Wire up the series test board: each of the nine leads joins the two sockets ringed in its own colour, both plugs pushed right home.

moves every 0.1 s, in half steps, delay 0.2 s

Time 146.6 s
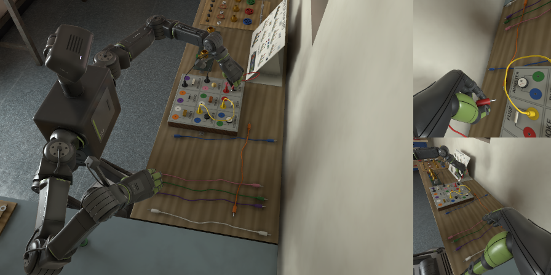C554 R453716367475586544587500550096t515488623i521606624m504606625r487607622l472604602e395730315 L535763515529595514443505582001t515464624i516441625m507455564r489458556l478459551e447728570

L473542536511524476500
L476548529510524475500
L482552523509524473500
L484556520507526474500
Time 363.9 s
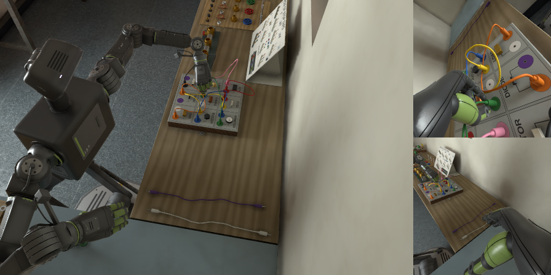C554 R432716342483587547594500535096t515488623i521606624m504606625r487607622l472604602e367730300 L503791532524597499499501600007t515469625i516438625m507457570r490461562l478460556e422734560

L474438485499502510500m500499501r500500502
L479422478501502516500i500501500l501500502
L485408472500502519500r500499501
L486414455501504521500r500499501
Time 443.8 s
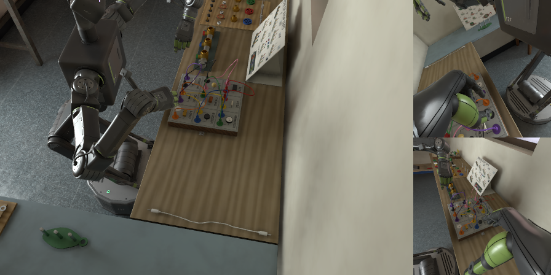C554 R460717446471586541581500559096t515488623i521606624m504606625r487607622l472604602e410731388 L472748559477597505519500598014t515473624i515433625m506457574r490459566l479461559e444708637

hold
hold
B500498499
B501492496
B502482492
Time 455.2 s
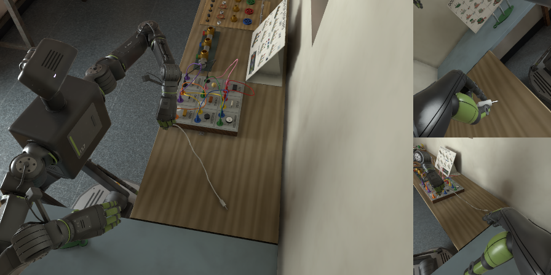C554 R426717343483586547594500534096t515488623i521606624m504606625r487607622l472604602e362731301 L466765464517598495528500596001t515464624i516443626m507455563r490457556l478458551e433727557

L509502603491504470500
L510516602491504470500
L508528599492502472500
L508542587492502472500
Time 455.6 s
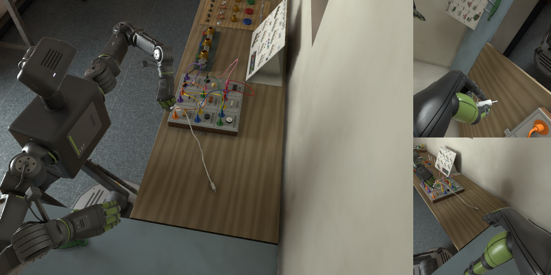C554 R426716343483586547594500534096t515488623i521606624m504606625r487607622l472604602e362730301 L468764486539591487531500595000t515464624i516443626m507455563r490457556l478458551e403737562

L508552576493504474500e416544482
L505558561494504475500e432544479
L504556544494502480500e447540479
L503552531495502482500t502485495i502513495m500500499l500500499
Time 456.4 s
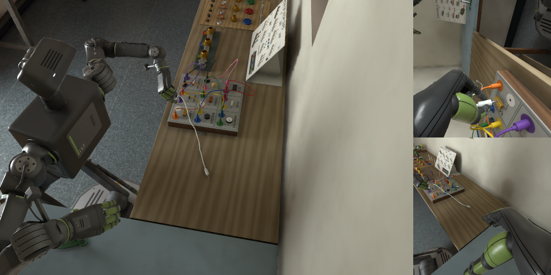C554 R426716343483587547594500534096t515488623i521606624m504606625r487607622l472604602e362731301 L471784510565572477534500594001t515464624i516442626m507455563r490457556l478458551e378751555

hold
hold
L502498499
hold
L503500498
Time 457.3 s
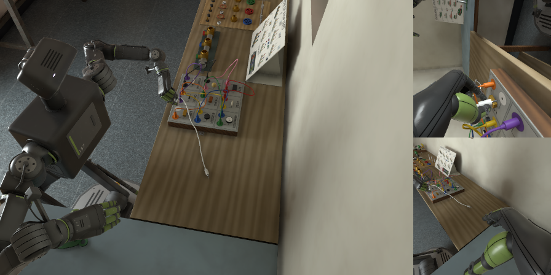C554 R426716343483587547594500534096t515488623i521606624m504606625r487607622l472604602e362731301 L471788511568570476534500594001t516464624i516441626m507455563r490457556l478458551e377753554

hold
L499510498495500492500e486506492
L496518498488500484500e475508487
L497518499489500486500e480504491
L498514501493500493500e491500496
L500508500
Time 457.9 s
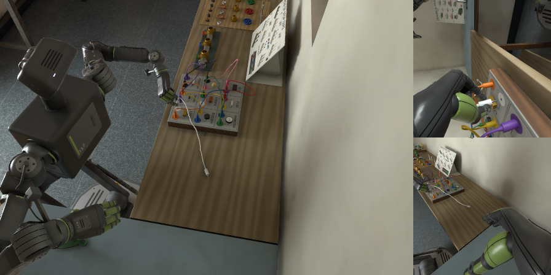C554 R426716343483587547594500534096t515488623i521606624m504606625r487607622l472604602e362731301 L471790511572563472534502594001t516464624i516441626m507455563r490457556l478458551e374754552

hold
Lt500493498i502509497
hold
hold
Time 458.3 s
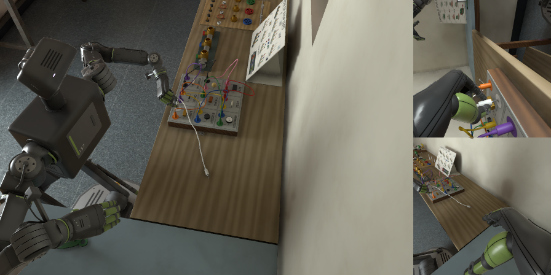C554 R426716343483587547594500534096t515488623i521606624m504606625r487607622l472604602e362731301 L471791510574561471534504594001t516464624i516441626m507455563r490457556l478458551e373754552

L500496500503500501500i501507498r500500501
L501494502504502502500t500493498i500507498m500500501
L503496501503502501500t500494498r500501501l500500501
L502502499m500500502l500501501
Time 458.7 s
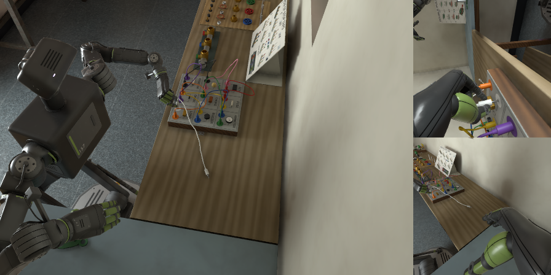C554 R426716343483587547594500534096t515488623i521606624m504606625r487607622l472604602e362731301 L471791511574561471534503594001t516465624i517442626m507455563r490457556l478458551e373754552

Li501507498r500501501
L502502499
L502504499l501500501
hold
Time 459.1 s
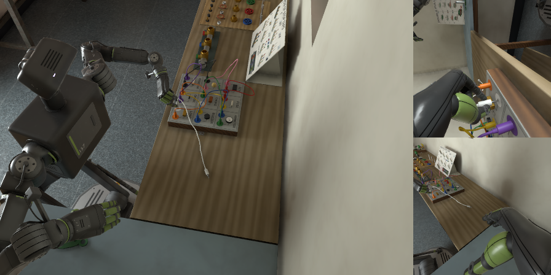C554 R426716343483587547594500534096t515488623i521606624m504606625r487607622l472604602e362731301 L471791511573562471535502594001t515465624i516441626m507455565r490458558l478459552e374754553

L503502501
L501502502
hold
L498502501
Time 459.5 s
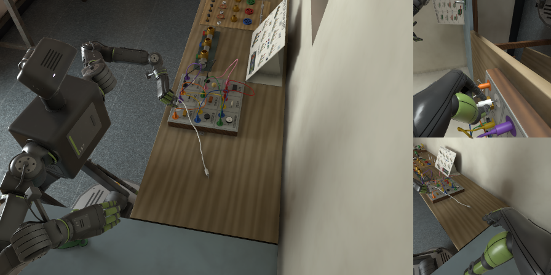C554 R426716343483587547594500534096t515488623i521606624m504606625r487607622l472604602e362731301 L471792511573562471535502594001t515465624i516441626m507455565r490458558l479459553e374754553

L499502498
L501502497
L502502499
L503502501
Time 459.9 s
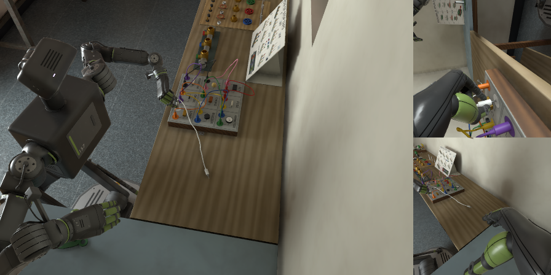C554 R426716343483587547594500534096t515488623i521606624m504606625r487607622l472604602e362731301 L471792511573562471535502594001t515465624i516441626m507455565r490458558l479459553e374754553

hold
Lt502493498i501508498
Lt502492498i501509497l500500499
Lt502491497i502510496m500500499r499499499l500499499
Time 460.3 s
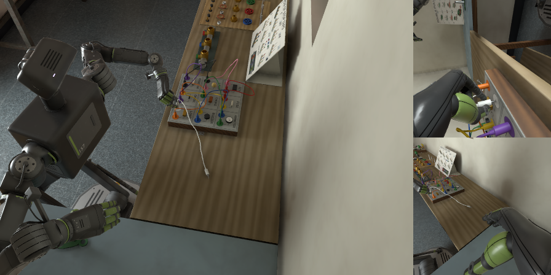C554 R426716343483587547594500534096t515488623i521606624m504606625r487607622l472604602e362731301 L471793511573562471535502594001t515464624i516441626m507455565r490458558l479459553e374754553

Lt502490497i502511496m500500498r499499498
Lt502487496i502513496l500499499
L503502501504500500500e502486506
L503504501506500498500m500500499l500500499e501480509
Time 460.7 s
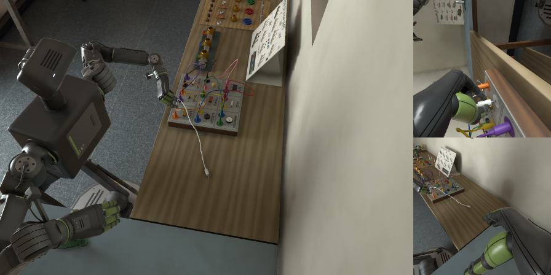C554 R426716343483587547594500534096t515488623i521606624m504606625r487607622l472604602e362731301 L471793511573562471535502594001t515464624i516442626m507455565r490458557l478459552e374754553

L501506502i502514495e502482506
L501506502e500488504
Le502492503
hold
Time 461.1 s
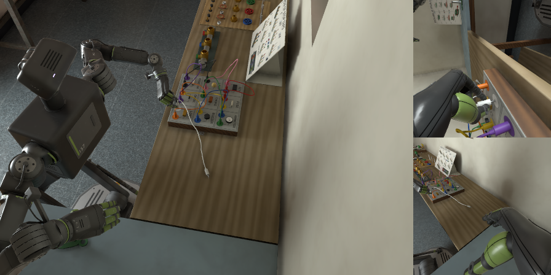C554 R426716343483587547594500534096t515488623i521606624m504606625r487607622l472604602e362731301 L471793511574562473535499594000t515463624i516441626m507455563r490457556l478458551e374751554

L504504502
hold
Lt504487496i503515495
L504506502
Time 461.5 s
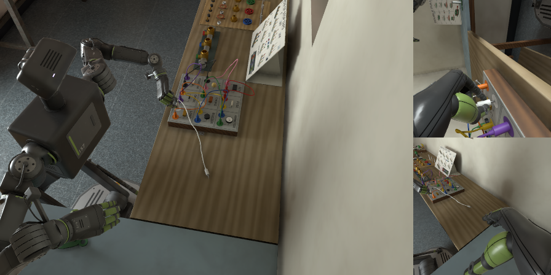C554 R426716343483587547594500534096t515488623i521606624m504606625r487607622l472604602e362731301 L471793511574562473535499594000t514463624i516441626m507455563r490457556l478458551e374750554

L504508502r500499499
hold
L504504502t500492497i501510496
hold
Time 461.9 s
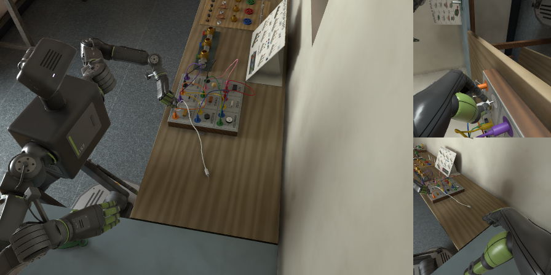C554 R426716343483587547594500534096t515488623i521606624m504606625r487607622l472604602e362731301 L471794511574562473535499594000t516458623i517448624m507455563r490457556l478458551e374750554

Lt499501501i499501501m499501511r500503510l501503509
hold
Lt500499501r500502508
Lt500497501
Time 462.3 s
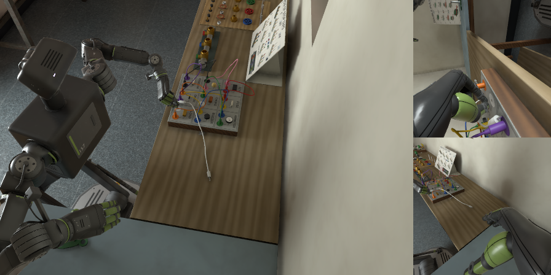C554 R426716343483587547594500534096t515488623i521606624m504606625r487607622l472604602e362731301 L471795511574562473535499594000t515459623i517448625m507456566r490458558l478460553e374750554

hold
L496488500501500502500t501500500i500499500
L488474500500500504500t500506499i499494500
L489466498504502514500t500511500i499489500
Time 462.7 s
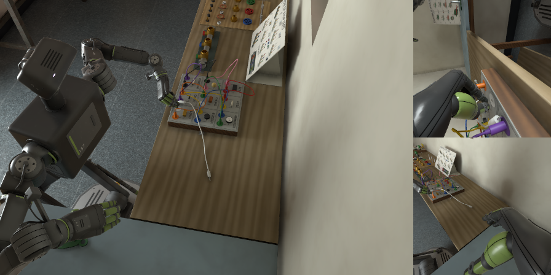C554 R426716343483587547594500534096t515488623i521606624m504606625r487607622l472604602e362731301 L471795511574562473535499594000t515460625i516447626m506456574r490460566l479461560e374750554

L493466497510502527500t500511500i499489500
L498466494514502534500
L500466493514502534500
L502466492514502534500
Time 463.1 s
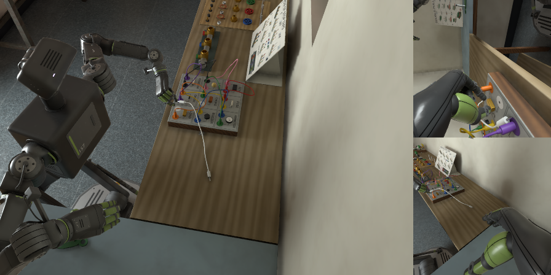C554 R426716343483587547594500534096t515488623i521606624m504606625r487607622l472604602e362731301 L468788511564573476536500593009t515470625i515437626m506456574r490460566l479461560e379740558

L502468492514502534500
L504468491514502534500
L505468490514502534500
L506468487514502534500
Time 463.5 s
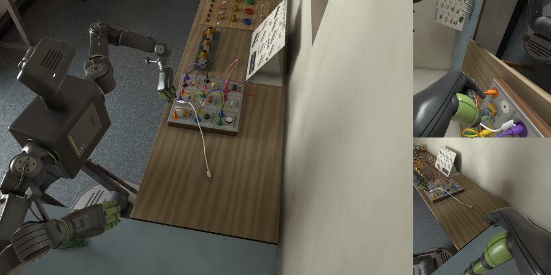C554 R426716343483587547594500534096t515488623i521606624m504606625r487607622l472604602e362731301 L467781510542589484538499592011t515472625i515435626m506456574r490460566l479461560e392731562

L508470486514502534500
L514474484514502534500
L520480483514502534500
L524492482514502534500
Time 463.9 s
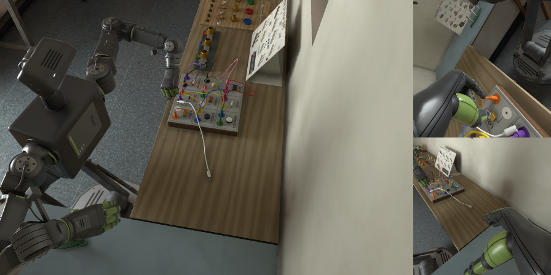C554 R426716343483587547594500534096t515488623i521606624m504606625r487607622l472604602e362731301 L467776508520598492540500592011t515472625i515435626m506456574r490460566l479461560e404728563

L526506486516502533500
L526516493516502533500
L523522499516502533500
L519524504515502531500
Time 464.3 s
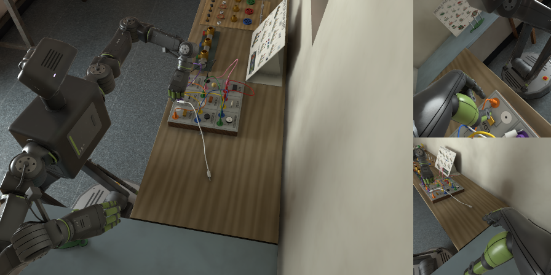C554 R426716343483587547594500534096t515488623i521606624m504606625r487607622l472604602e362731301 L472774505494600503541500591011t515472625i515435626m506456574r490460566l479461560e424727560

L516524506515504531500
L512522511514502526500
L509520514510502520500
L507528522507502512500
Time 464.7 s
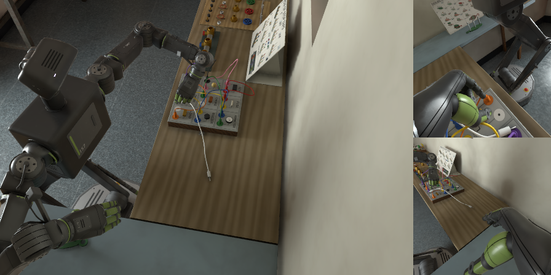C554 R426716343483587547594500534096t515488623i521606624m504606625r487607622l472604602e362731301 L475779506469594514543501590011t515472625i515435626m506456574r490460566l479461560e439728554

L507540533
L507540538500500500500
L506534536
L504526528
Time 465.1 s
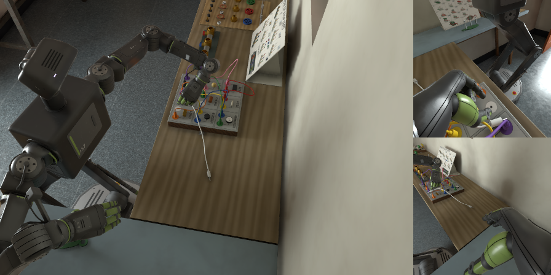C554 R426717343483587547594500534096t515488623i521606624m504606625r487607622l472604602e362731301 L477786512460589519544500590011t515472625i515435626m506456574r490460566l479461560e445730551

L502516518
L501508509
hold
hold
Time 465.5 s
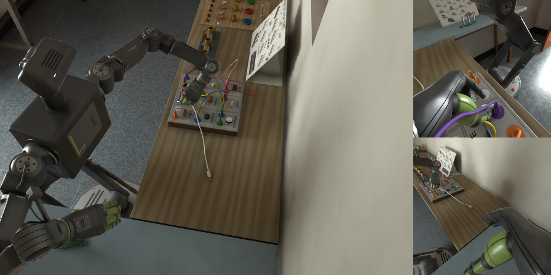C554 R426716343483587547594500534096t515488623i521606624m504606625r487607622l472604602e362731301 L478792518460590519544501590011t515472625i515435626m506456574r490460566l479461560e445731551

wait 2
Lt500500499
L496498500
hold
Lt500501500
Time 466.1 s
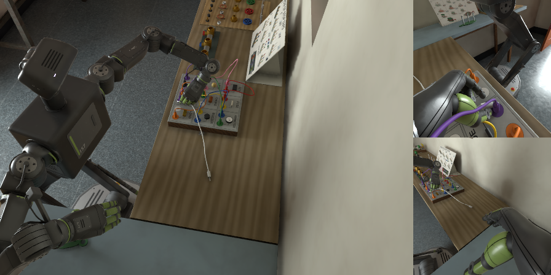C554 R426716343483587547594500534096t515488623i521606624m504606625r487607622l472604602e362731301 L479793518460590519544501590011t515471624i515435626m506456574r490460566l479461560e445731551

L498498501
hold
L498500501
L498508501
L496514500t499501501
L496514500
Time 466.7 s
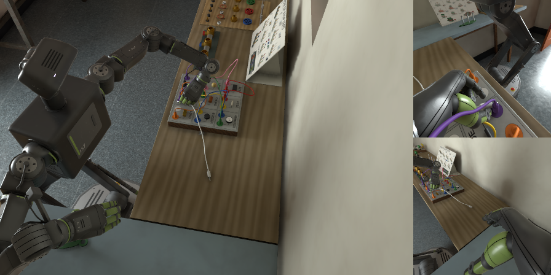C554 R426716343483587547594500534096t515488623i521606624m504606625r487607622l472604602e362731301 L478793518460590519544501590011t515472624i515435626m506456574r490460566l479461560e444731551

L497512499
hold
hold
Lt501499500
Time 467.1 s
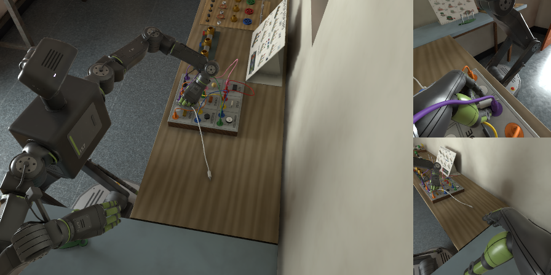C554 R426716343483587547594500534096t515488623i521606624m504606625r487607622l472604602e362731301 L478796518460590519544501590012t514472625i515435626m506456574r490460566l479461560e445732551

hold
L498498501
L500500500504500507500
L501506497510502520500l501499499e533504477
L501508494513502525500
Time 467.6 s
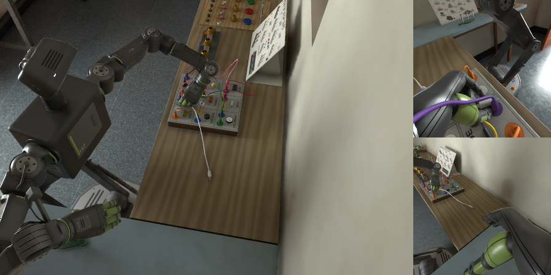C554 R426716343483587547594500534096t515488623i521606624m504606625r487607622l472604602e362731301 L478796518460589519544501590011t515471625i515435626m506456574r490460566l479461560e445732551

L502508496511502521500
L499508498507502515500t499500500
hold
Li499499499l500500501
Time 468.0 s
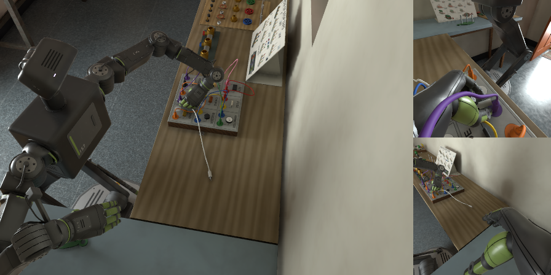C554 R426716343483587547594500534096t515488623i521606624m504606625r487607622l472604602e362730301 L478797518447581526545501589011t516471625i515435626m506456574r490460566l479460559e452733546

Lt498501499
hold
Ll500501500
hold
